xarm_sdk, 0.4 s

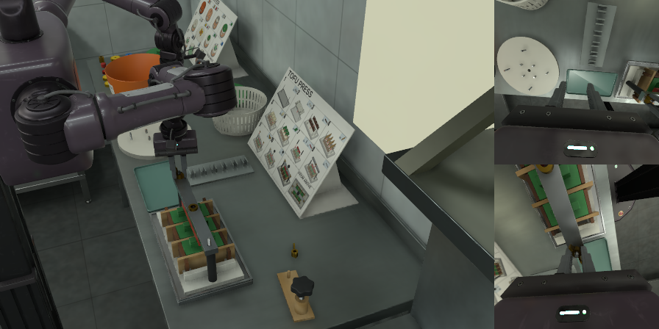R 347 80 158, 0 0 -100, -97 23 0, 16. L 409 320 231, 0 0 -100, 0 -100 0, 40. Base. Camera 124 -1076 1008, 28 77 -58, 94 -35 -2
right.set_servo_cartesian([346.6, 80.1, 157.8, -179.9, -0.3, -103.5])
right.set_gripper_position(126)
left.set_servo_cartesian([409.2, 320.4, 231.3, 180.0, 0.0, -0.1])
left.set_gripper_position(309)
base.move(0.0, 0.0, 0.0)

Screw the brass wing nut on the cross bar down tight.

right.set_servo_cartesian([347.0, 80.5, 158.2, -179.9, -0.3, -103.3])
right.set_gripper_position(244)
left.set_servo_cartesian([409.1, 320.5, 231.3, 180.0, 0.0, -0.1])
